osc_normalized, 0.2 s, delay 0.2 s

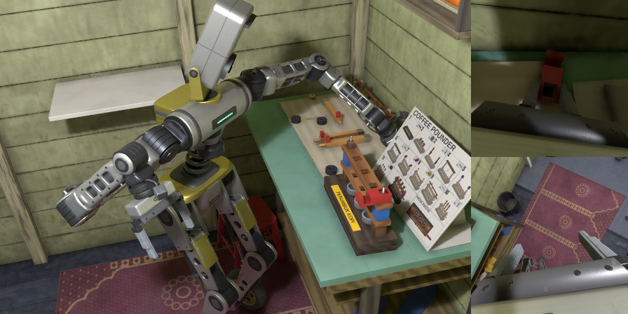R 336 -471 362, 42 0 -91, 0 -100 0, 110. L 481 618 30, 53 36 -76, 57 -82 0, 35. Base. Camera 1027 -1013 1162, -54 62 -57, 78 62 -7

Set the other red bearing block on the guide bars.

[0.000, 0.000, 0.000, 0.000, 0.000, 0.000, -1.00, 0.000, 0.000, 0.017, 0.000, 0.000, 0.000, 0.55, 0.000, 0.000, 0.000]
